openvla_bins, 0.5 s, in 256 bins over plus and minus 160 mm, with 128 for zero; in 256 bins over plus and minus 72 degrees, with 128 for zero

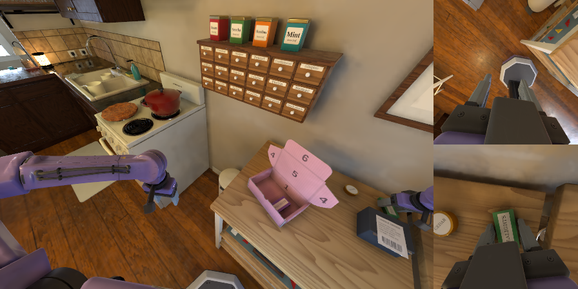R 769 273 644, 12 47 87, 93 25 -27, 52. L -188 208 550, 0 72 69, 99 10 -10, 60. Base. Camera 661, 0 -72 -69

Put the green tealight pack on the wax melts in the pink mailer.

128 129 129 128 128 128 116 128 128 128 128 128 128 163 128 128 128
